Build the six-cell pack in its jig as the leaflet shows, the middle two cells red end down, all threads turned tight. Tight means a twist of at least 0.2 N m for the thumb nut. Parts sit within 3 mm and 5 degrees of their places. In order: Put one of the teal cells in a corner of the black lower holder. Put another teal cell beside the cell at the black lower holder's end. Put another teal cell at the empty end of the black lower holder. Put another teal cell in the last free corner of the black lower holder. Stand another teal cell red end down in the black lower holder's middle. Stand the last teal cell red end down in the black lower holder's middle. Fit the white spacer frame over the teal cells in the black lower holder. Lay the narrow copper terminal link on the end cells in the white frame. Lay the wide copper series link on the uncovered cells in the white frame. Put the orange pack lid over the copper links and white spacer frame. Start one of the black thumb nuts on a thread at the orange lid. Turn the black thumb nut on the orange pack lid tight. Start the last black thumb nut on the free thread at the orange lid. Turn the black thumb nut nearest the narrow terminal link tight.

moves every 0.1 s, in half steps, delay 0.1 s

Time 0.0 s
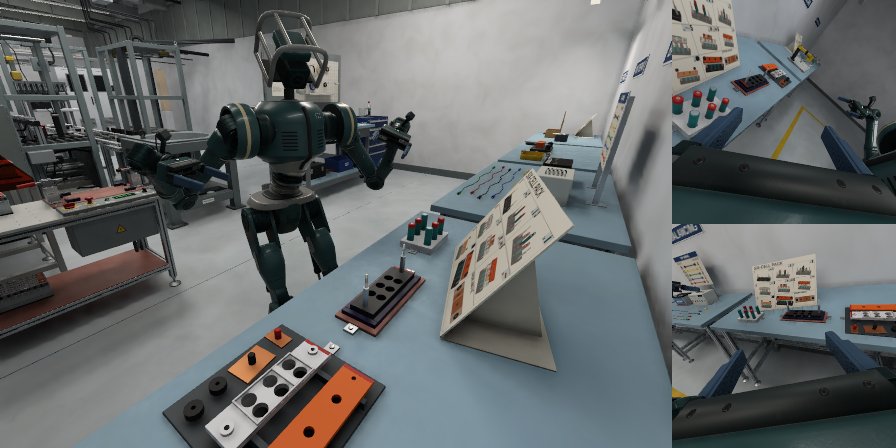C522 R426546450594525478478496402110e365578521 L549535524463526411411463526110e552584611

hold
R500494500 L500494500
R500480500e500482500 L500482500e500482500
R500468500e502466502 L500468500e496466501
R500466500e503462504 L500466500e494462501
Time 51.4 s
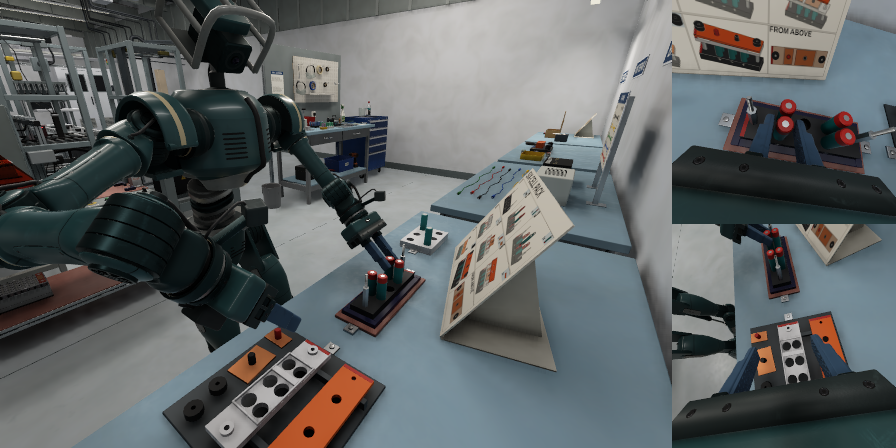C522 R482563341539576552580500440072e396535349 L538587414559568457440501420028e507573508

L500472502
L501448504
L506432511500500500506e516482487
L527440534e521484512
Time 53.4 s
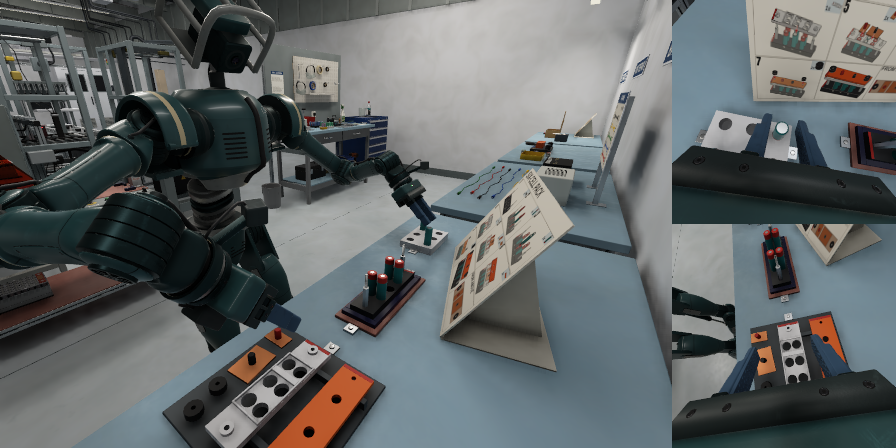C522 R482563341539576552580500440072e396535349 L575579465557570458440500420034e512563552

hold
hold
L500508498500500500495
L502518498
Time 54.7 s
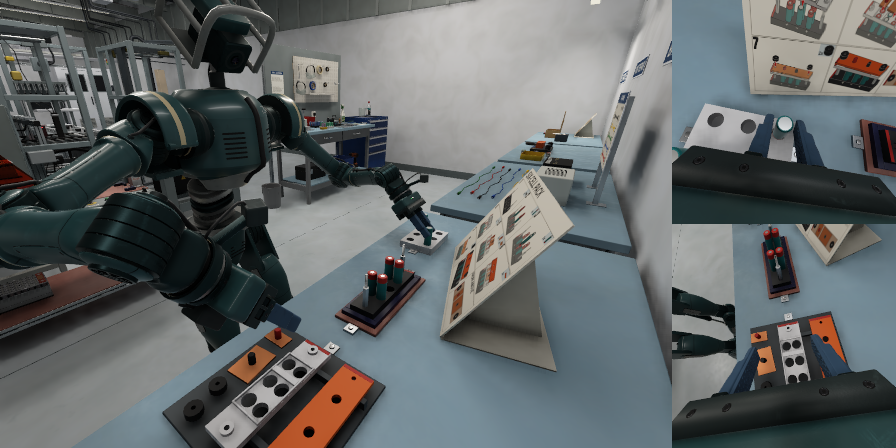C522 R482563341539576552580500440072e396535349 L575588464557571458440500420029e510565551

hold
hold
hold
hold
L500486500
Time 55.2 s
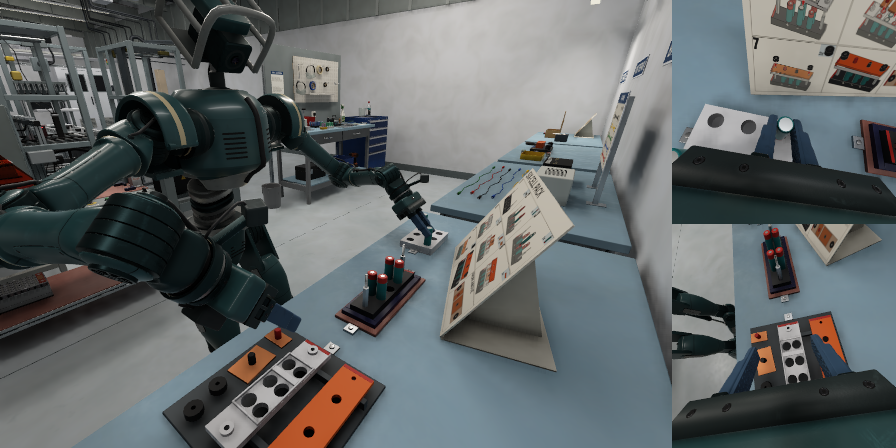C522 R482563341539576552580500440072e396535349 L576588464557571458440500420020e510565551

L498472500
L498460500
L493456495
L474460482e507502484
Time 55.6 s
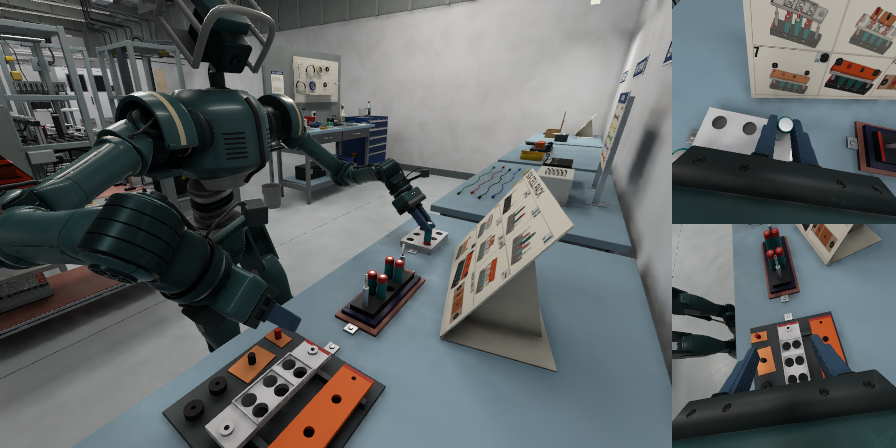C522 R482563341539576552580500440072e396535349 L575582463557571458440500420020e512563551

L451476468e499514474
L431488456e496522466
L417496446e492526457
L412500441
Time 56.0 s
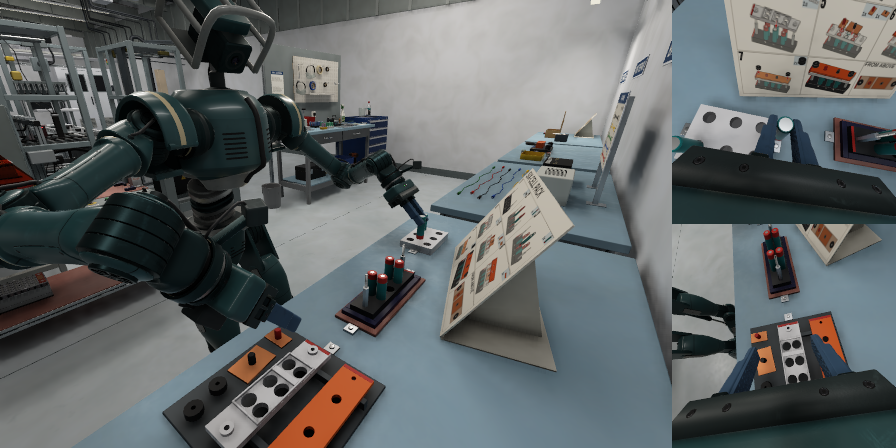C522 R482563341539576552580500440072e396535349 L563577456557571458440501420020e512567543

L412500441
L413498439
L417498434
L424500429e483520418
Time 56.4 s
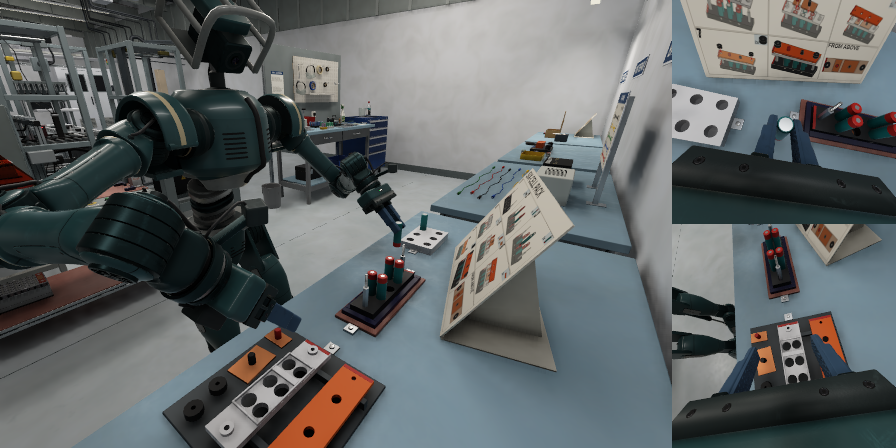C522 R482563341539576551580500440072e396535349 L544578442557571458441501420020e510572529

L427500424e480516412
L432498419e479508410
L438498418e480502412
L459500422e481496420
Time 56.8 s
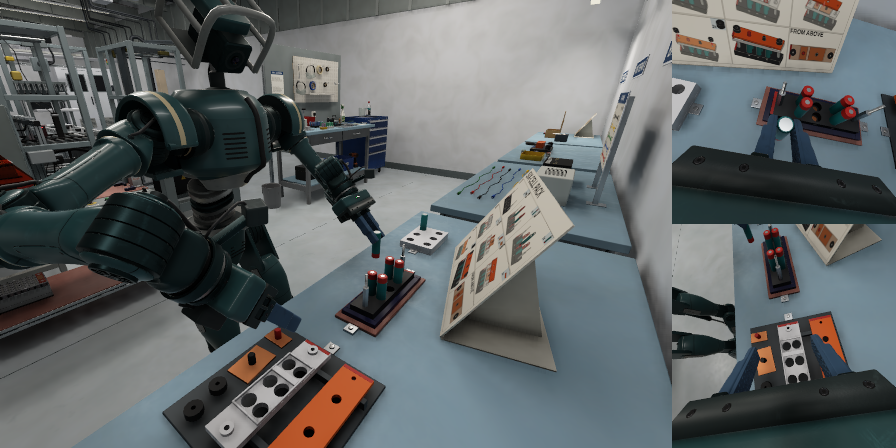C522 R482563341539576551580500440072e396535349 L530578427557571459441501420020e506574515

L484498426
L513498439
L535498449
L547500457
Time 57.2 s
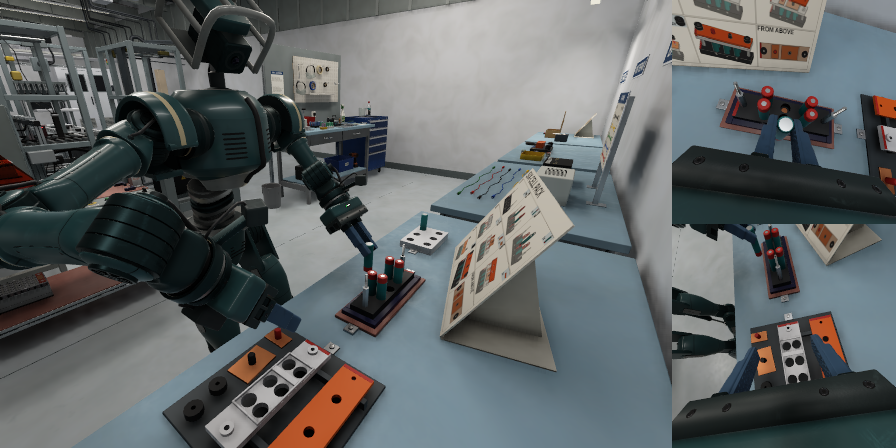C522 R482563341539576551580500440072e396535349 L528578410557571459441501420020e504571498

L548500463
L538504473
L525508483
L513510492
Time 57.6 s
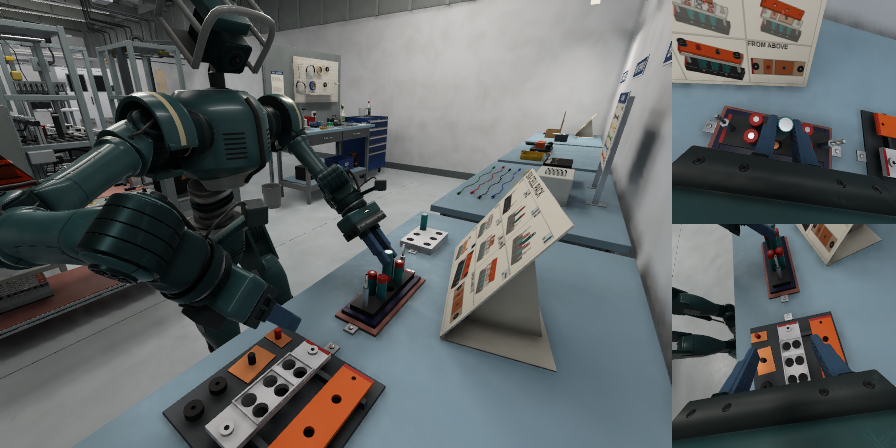C522 R482563341539576551580500440072e396535349 L536578403557571459441501420020e506567494

L504508499
L500506502
hold
L500502500
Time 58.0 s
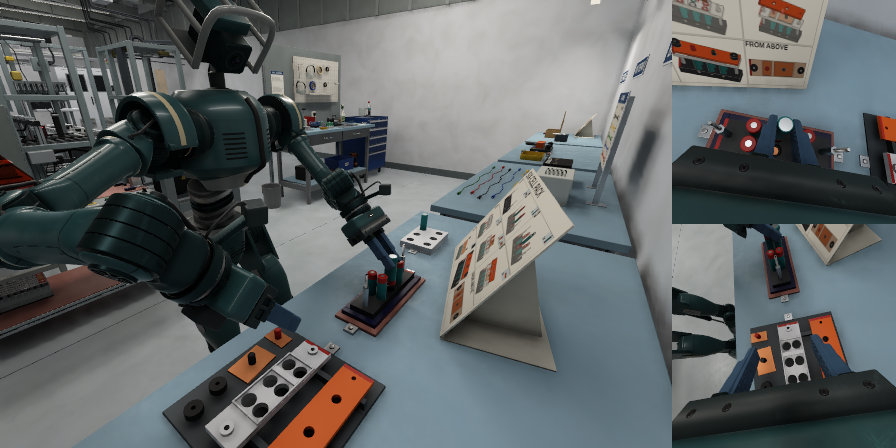C522 R482563341539576552580500440072e396535349 L538580402557571458440500420020e506567494

hold
L500502500
hold
hold
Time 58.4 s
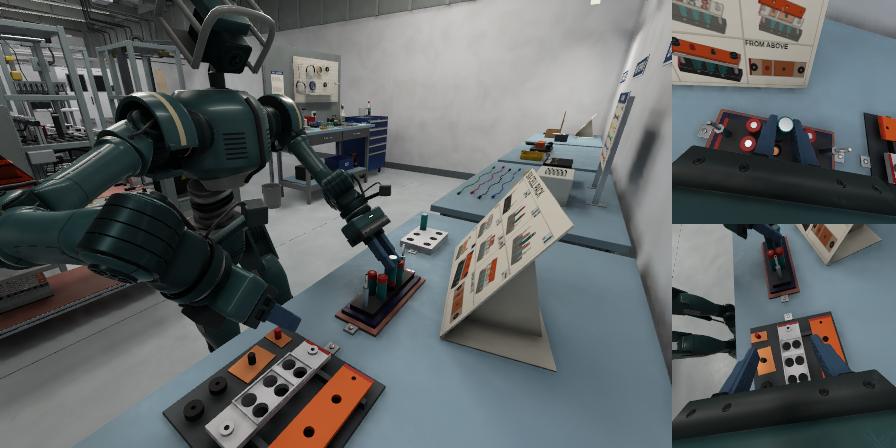C522 R482563341539576552580500440072e396535349 L538581402557571458441500420020e506568494

hold
L498506500
L496510503
L498512502
L500512500
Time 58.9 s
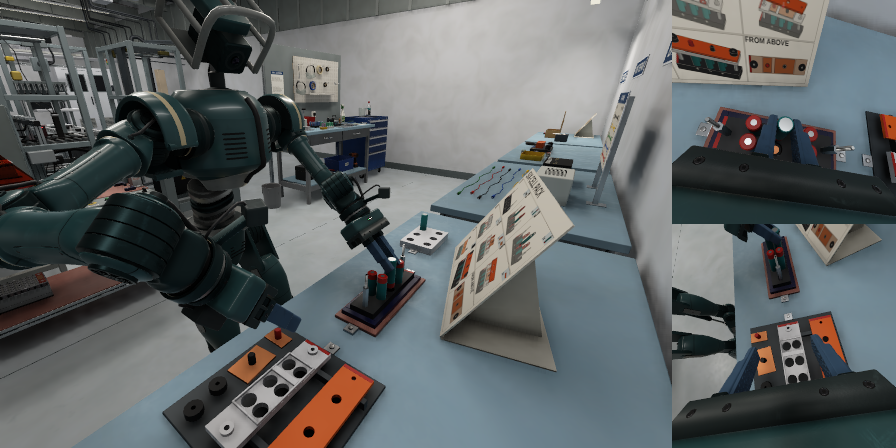C522 R482563341539576552580500440072e396535349 L537582402557571458441500420020e505568495

L500514500
L500514500
L498516500
L498516500
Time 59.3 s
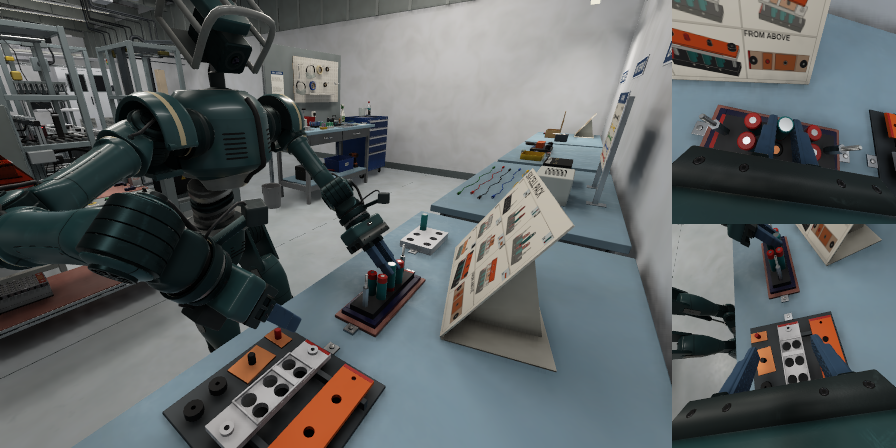C522 R482563341539576552580500440072e396535349 L537586402557571458441500420020e505569496

L498512500
L498504502500500500500
hold
hold
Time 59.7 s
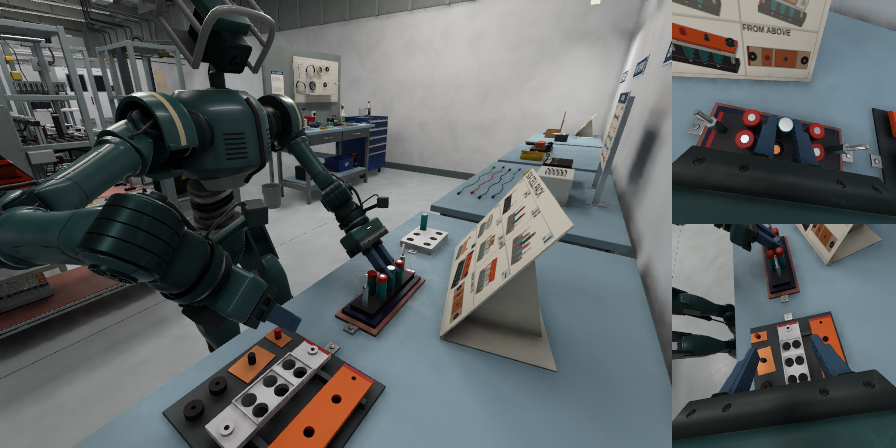C522 R482563341539576552580500440072e396535349 L537587402557570458441500420020e504570496

L500500500502500500510
L500500500502500500508
hold
hold
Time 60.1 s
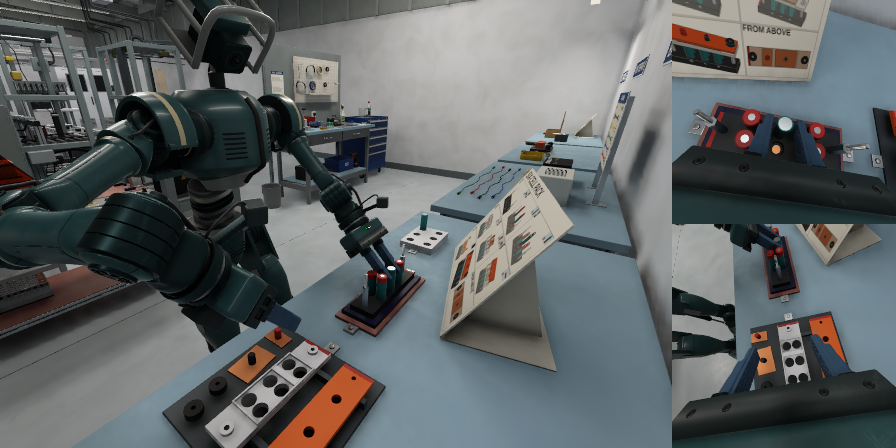C522 R482563341539576552580500440072e396535349 L537587402557571459440501420028e504570496

L500498500
L500486500
L500472502
L503448504e506488491
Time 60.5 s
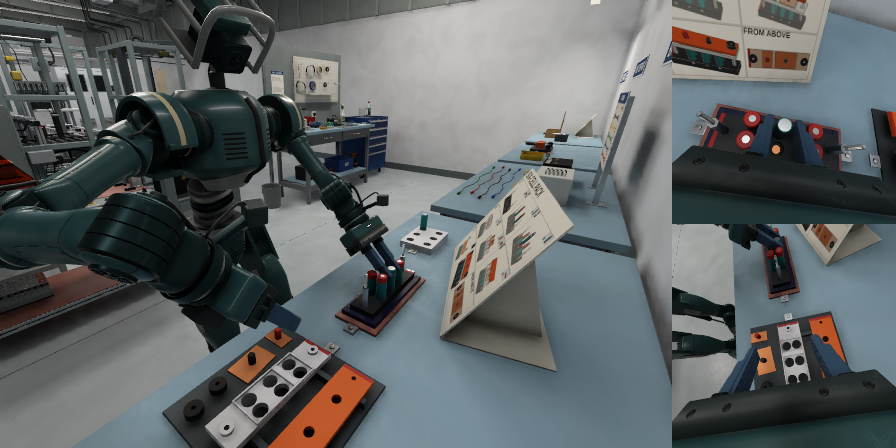C522 R482563341539576552580500440072e396535349 L537584402557571459440501420028e505569495

L506430513500500500506
L518440541
L534464573500500502500
L543484590
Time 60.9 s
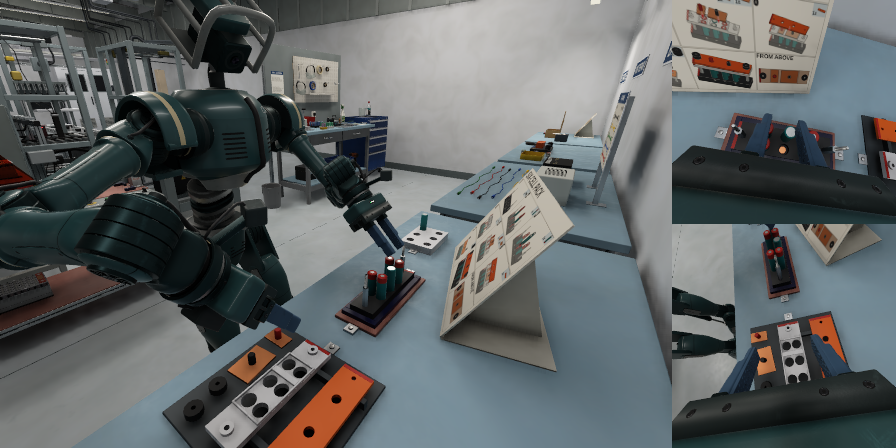C522 R482563341539576552580500440072e396535349 L541572411557571458440501420034e510567500

L544500594e518514584
L544506596e510514588
L546504593e508506588
L546504593e507500590
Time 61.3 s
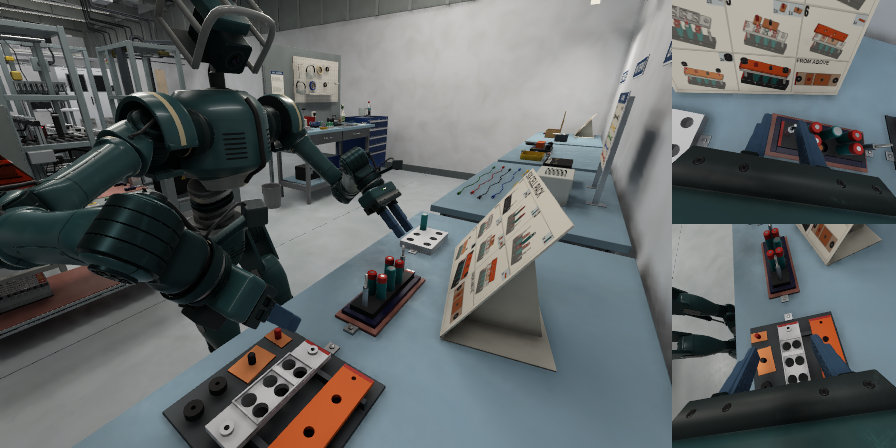C522 R482563341539576552580500440072e396535349 L550572432557571458440500420034e513569520

L544506596e503496591
L544504596e499492592
L546504595502498502500e494486591
L546506593e492480589
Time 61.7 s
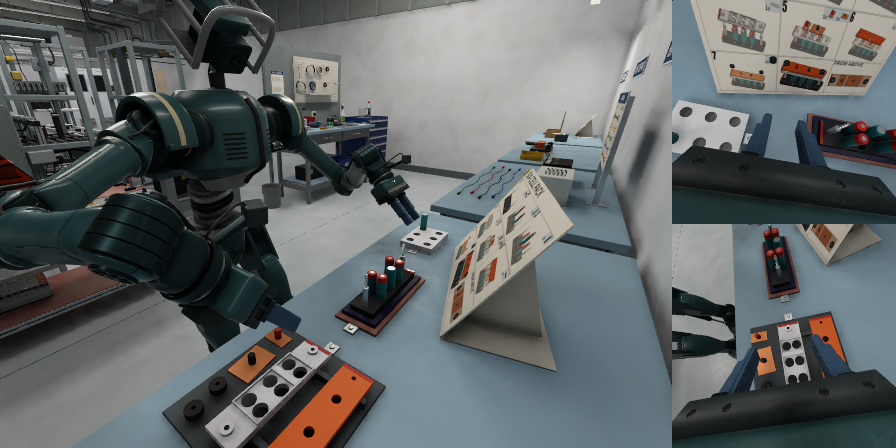C522 R482563341539576552580500440072e396535349 L560572453557571459440501420034e513567540

L544504594e488476590
L544504594e482474587
L545506597500500502500e479468585
L544506596e479464581
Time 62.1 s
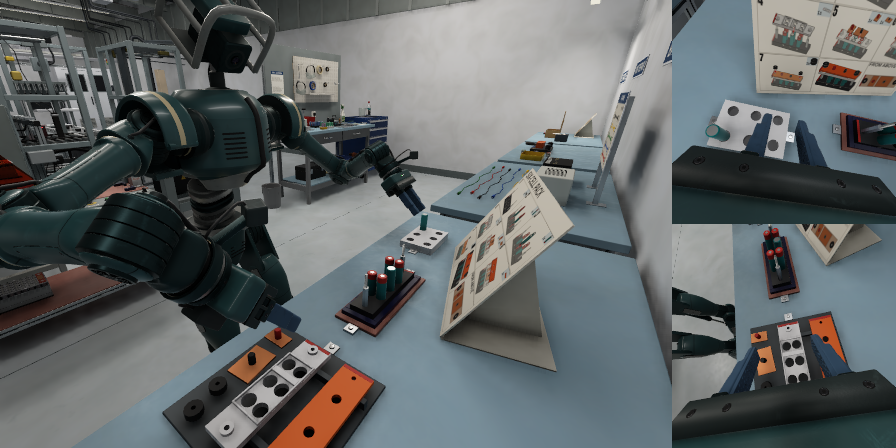C522 R482563341539576552580500440072e396535349 L569573474556572459440500420034e509561560

L543506592e477462573
L537516579e474468560
L528528562e475478543
L517532536
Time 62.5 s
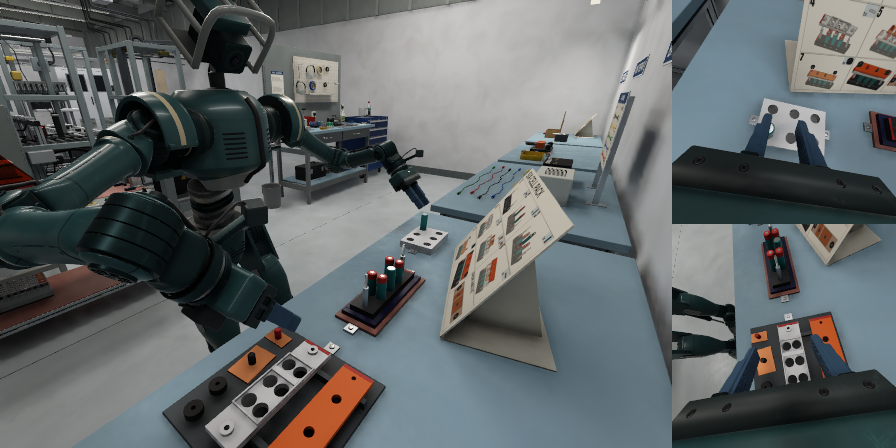C522 R482563341539576552580500440072e396535349 L577576491556572458440500420034e503554573

L504528511
L500520502
L500512500
hold
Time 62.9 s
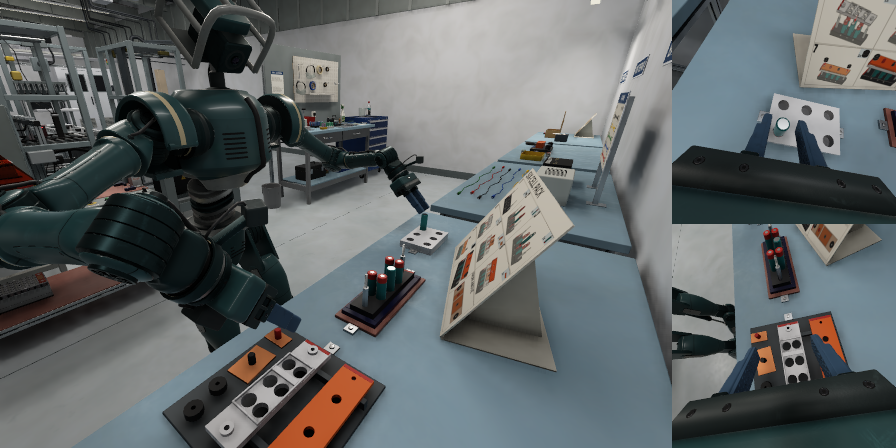C522 R482563341539576552580500440072e396535349 L578580493556571459440500420034e502555574

L500502500
hold
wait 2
L503512495500500500495
L507524493
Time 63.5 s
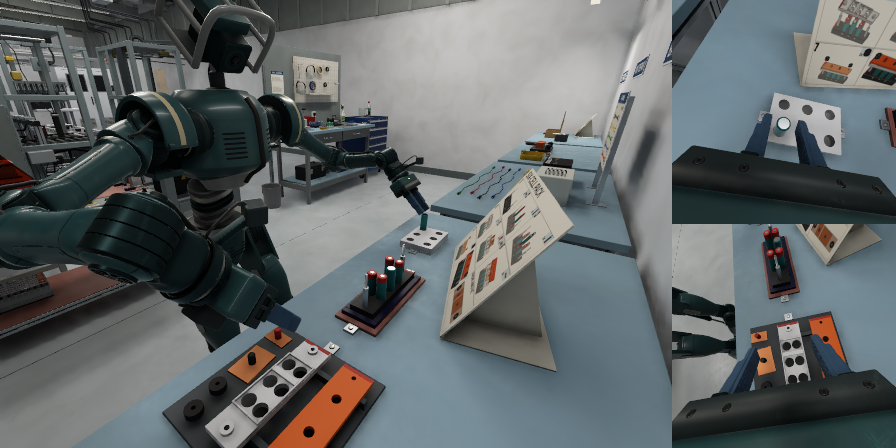C522 R482563341539576552580500440072e396535349 L578581493556571459440500420034e502555573

L509528492500502502500
L507526495
L503516495
hold
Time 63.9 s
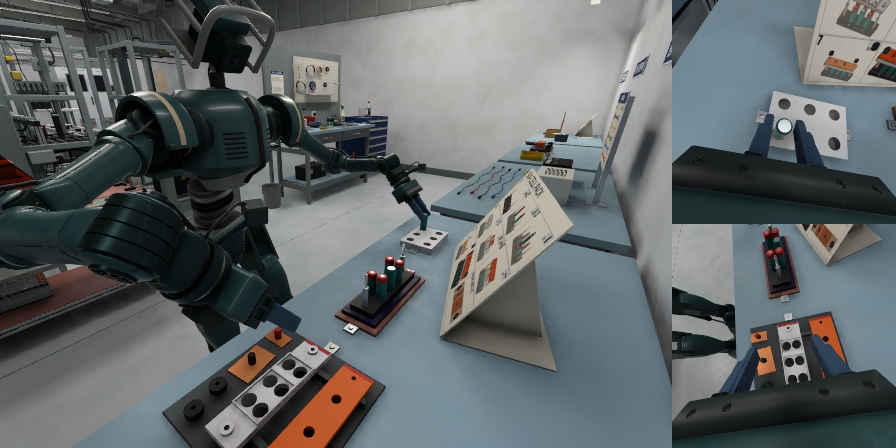C522 R482563341539576552580500440072e396535349 L580587491555572458440500420029e502558571

hold
L500500502500500500482
hold
hold
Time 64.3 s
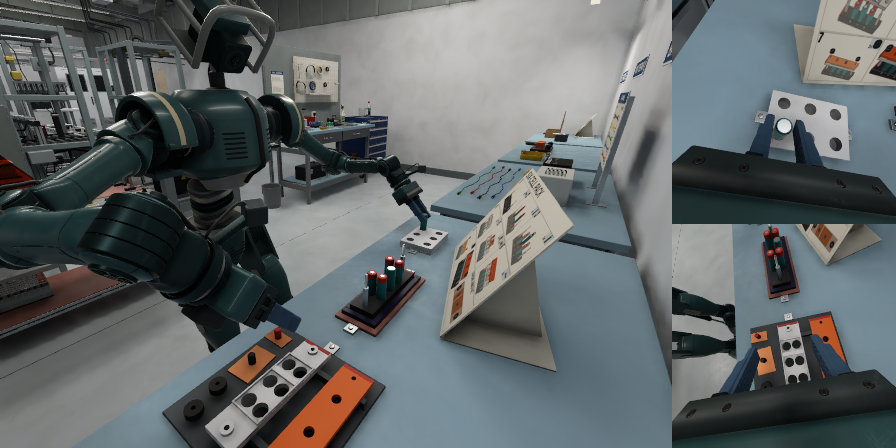C522 R482563341539576552580500440072e396535349 L580587491555572458440500420021e502557572

hold
hold
hold
L500488500
L500474500
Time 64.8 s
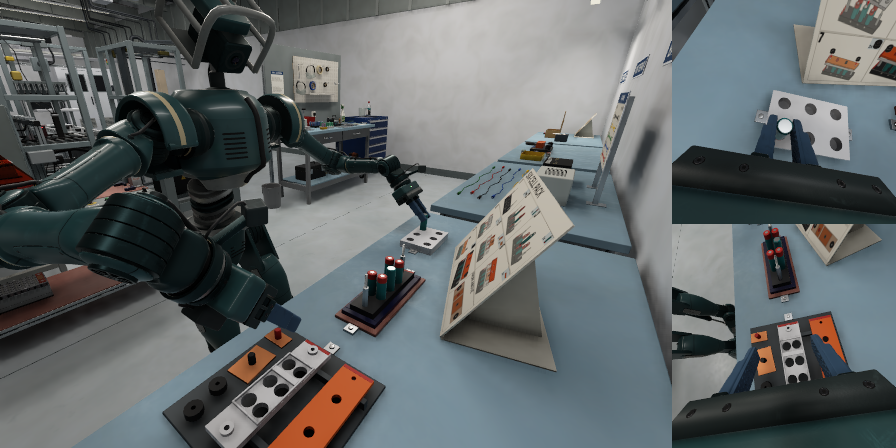C522 R482563341539576552580500440072e396535349 L580586492555572458440500420020e502557572

L500458498
L495452493e511494494
L479462473
L462476450
